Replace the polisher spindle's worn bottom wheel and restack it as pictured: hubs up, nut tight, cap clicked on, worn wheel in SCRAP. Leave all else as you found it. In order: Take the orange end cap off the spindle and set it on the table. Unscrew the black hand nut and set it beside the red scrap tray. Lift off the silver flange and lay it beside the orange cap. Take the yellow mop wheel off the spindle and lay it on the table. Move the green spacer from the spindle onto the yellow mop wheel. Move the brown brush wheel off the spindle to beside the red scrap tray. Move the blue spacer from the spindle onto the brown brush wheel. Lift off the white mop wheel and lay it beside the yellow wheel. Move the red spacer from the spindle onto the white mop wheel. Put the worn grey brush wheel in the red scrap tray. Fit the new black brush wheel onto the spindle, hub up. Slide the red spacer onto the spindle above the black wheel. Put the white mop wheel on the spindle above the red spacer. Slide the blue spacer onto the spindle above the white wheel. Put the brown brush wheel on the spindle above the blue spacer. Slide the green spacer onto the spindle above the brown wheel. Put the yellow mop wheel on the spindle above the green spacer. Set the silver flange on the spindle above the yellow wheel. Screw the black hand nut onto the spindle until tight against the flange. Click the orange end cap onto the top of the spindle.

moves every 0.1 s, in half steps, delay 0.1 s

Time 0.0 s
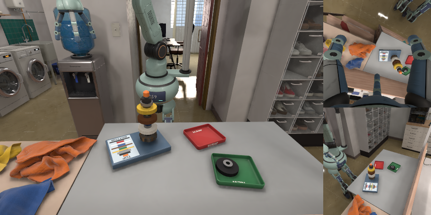C528 R413514438500600500600500492142t500418647i571541647m429541647e469459504

hold
B505501504
B518505513
B532508523
B538510527
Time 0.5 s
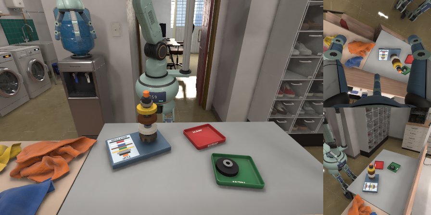C528 R416513432500600500600500495142t500418647i571541647m429541647e470459500

B534509524
B520505514
hold
hold
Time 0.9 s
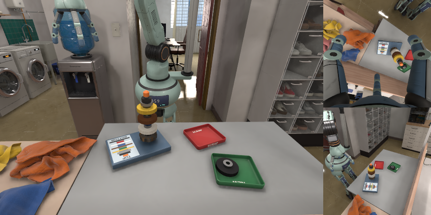C528 R425514414500600501600500501142t500418647i571541647m429541647e475459485

hold
hold
hold
hold
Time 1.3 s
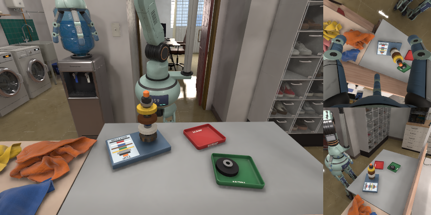C528 R425514415500600500600500501142t500418647i571541647m429541647e475459486

hold
hold
hold
R522504495500506500500t500507500i494497500m506497500
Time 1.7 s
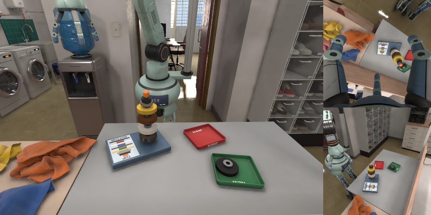C528 R425514415500600500600500501142t500418647i571541647m429541647e475459486

R547510491500514500500t500512500i490494500m510494500
R575514486500520500500t500511500i490494500m510494500
R591516483500526500500t500509499i491495499m509495499
R598518480500528500500t500506500i491495500m509495500
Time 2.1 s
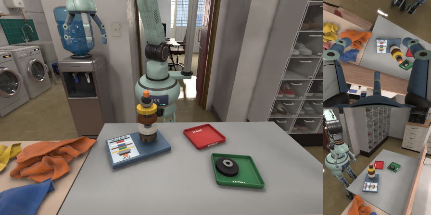C528 R437516413500600501599500489123t500430647i560535647m440535647e479457487

R600520480500528498500t500505500i490495500m510495500
R600520480500528498500t500505500i490494500m510494500
R602520480500530498500t500507500i490494500m510494500
R602518480500530498500t500508500i492495500m508495500
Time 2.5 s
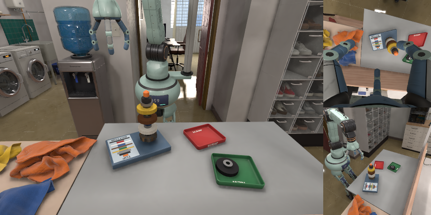C528 R459521408500600501595501468100t500438647i548528647m452528647e486455490

R600520480500528498500t500508500i496498500m504498500
R598520480500528500500t500508500i497498500m503498500
R592518481500526500500t500497500
R575514486498522498500t500501500i493496499m508496499
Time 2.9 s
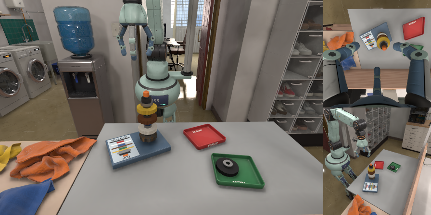C528 R480525404499600501586501448084t500448647i542524647m458524647e491455490

R551510491498516498500t500503500i499500500m501500500
R523504495500508498500i501501500m499501500
Rt500505500
R500500500m498501500
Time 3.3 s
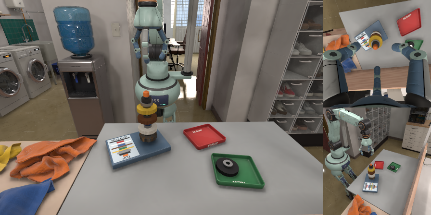C528 R490527402499600500580501440080t500449647i540524647m460524647e494456488

hold
R500500500t500506500i495497500m505497500
R497506496500508500500t500512500i490494500m510494500
R497514494500518500500t500512500i490494500m510494500
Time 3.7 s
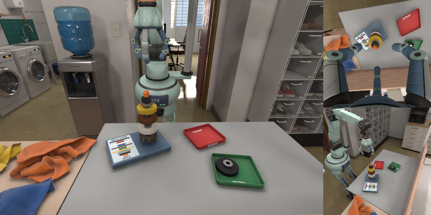C528 R490527402500600500580500440074t500455647i539523647m461523647e494456488

R497520492500526500500t500513500i490494500m510494500
R497524490500534500500t500503499i497498499m503498499
R494528489500538500500t500507498i491495498m509495498
R494530489500538500500t500502500i498499500m502499500
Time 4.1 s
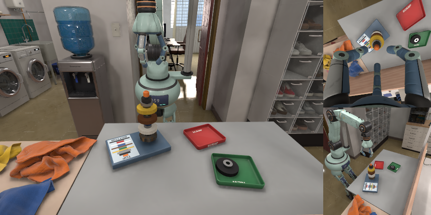C528 R489532400500600500565500424050t500467646i529517646m471517646e494457486

R497528490500538500500t500507498i493496498m507496498
R497528490500538500500t500501501i499499501m501499501
R496530488500538500500t500503499i495497499m505497499
R496528488500536500500t500498501i502501501m498501501
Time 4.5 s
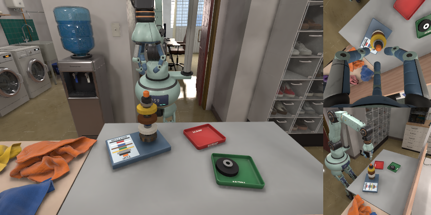C528 R488538398500600501540501408039t500472646i524514646m476514646e493458483

R496528488500536500500i502501501m498501501
R495526491500534500500
R497520492498528500500
R497514494498520500500
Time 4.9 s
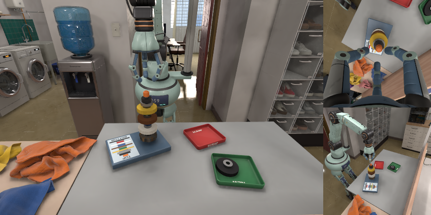C528 R487544395500600501515501401041t500471646i525514646m475514647e493460480

R500508498
R500502500500502500500
R500500500
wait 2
R498500500 B500501500
R492500503 B501503500
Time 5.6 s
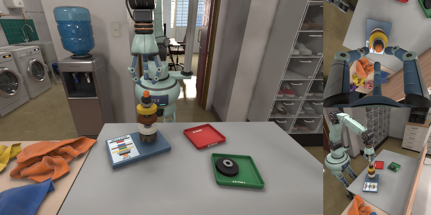C528 R487545395500600500508500400042t500471646i525514647m475514647e493460479

R489500506 B502506500
R486500504 B503508500
R482500504 B503510500
R477500507 B504512500
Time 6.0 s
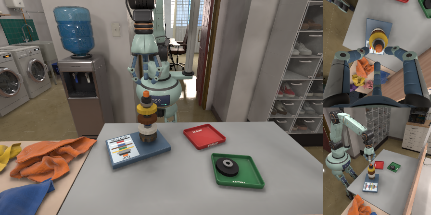C528 R487545395500600500508500400042t500471646i525514647m475514647e494460479

R475500510 B505513500
R475500510 B505514500
R473500508 B505514500
R473500510 B505514500
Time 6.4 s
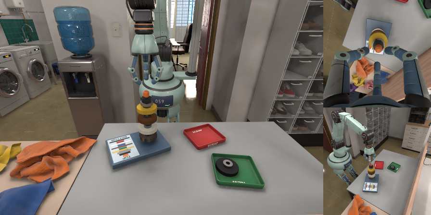C528 R487545395500600500509500400042t500471646i525514647m475514647e498459478

R471500510 B505514500
R475500508 B504513500
R477500507 B504512500
R479500509 B504511500
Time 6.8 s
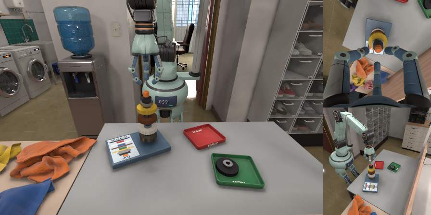C528 R487545395500600500508500400042t500471646i525514647m475514647e503459477

R483500506 B503509500
R484500504 B502507500
R488500504 B502505500
B501503500
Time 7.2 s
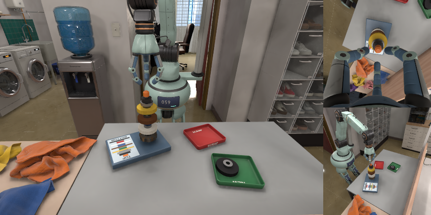C528 R487545395500600500508500400042t500471646i525514647m475514647e506459477

hold
hold
hold
R495512495t500504500i496498500m504497500
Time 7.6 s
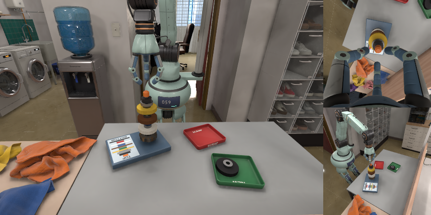C528 R487545395500600500508500400042t500471646i525514647m475514647e507459476

R492526489
R493536491t500504500i496498500
R495540497i497498499m504498499
R500538500t500506498i491495496m509495496
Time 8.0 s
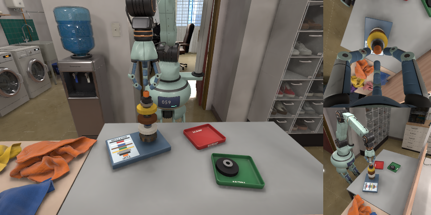C528 R486551393500600500509500400033t500475646i521512647m479512647e506460474

R500530500t500502500i497498499m503498499
R500516500t500499501i502501501m498502501
Rm495503502
Ri504502502
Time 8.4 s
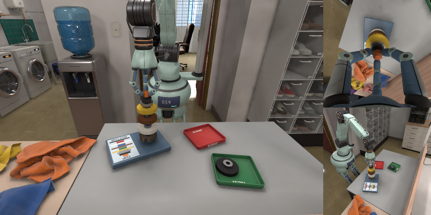C528 R486556393500600500509500400029t500477647i519511646m481511646e505461472

Ri502501501
Rt500505500i496498500m503498500
hold
Rt500505500i495497500m504498500
Rt500505500i496497500m504498500
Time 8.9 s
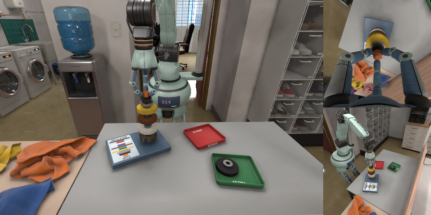C528 R486556393500600500509500400025t500480647i518511647m482510646e506461472

Rt500505500i500499500m504498500
Rt500505500
Rt500505497i492496496m505497497
Rt500513493i481489490m515491491
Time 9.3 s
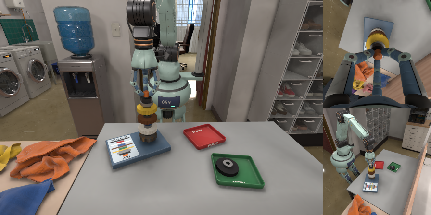C528 R486556393500600500509500400017t500485646i515509646m485508646e506461472

Rt500516490i477486486m520488487
R500492500i478487487m519489488
R500482500
R500474500t500516491i478487486m521489487
R500472500t500519490i475486484m523487485
R500480500t500515492i479488487m519489488
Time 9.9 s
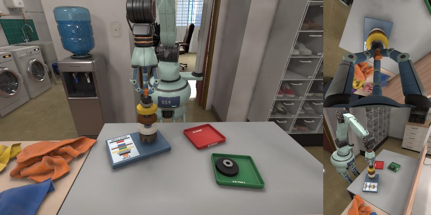C528 R486553393500600500509500400016t500485646i515509646m486508646e506460473

R500482500
hold
R500498500m520490488
hold
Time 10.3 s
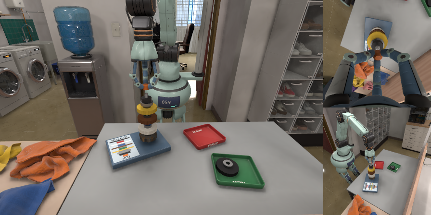C528 R486550393500600500508500400016t500485646i515509646m485508646e506460474

R500500500
R498500500500502500500t500513494i481488489m518491490
R486502502500508500500t500511495i484490491m515493492
R472504502500516500500t500509496i486491493m513494494
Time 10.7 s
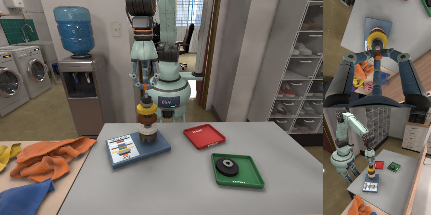C528 R486550393500600500507500400017t500485646i515509646m486508646e506460474

R460508506500526500500t500508496i488493494m511495495
R454514506500534500500i489493494m510495495
R455522508500538500500t500507497i489494495m509496496
R457528510500538500500t500506497i490494495m508496496
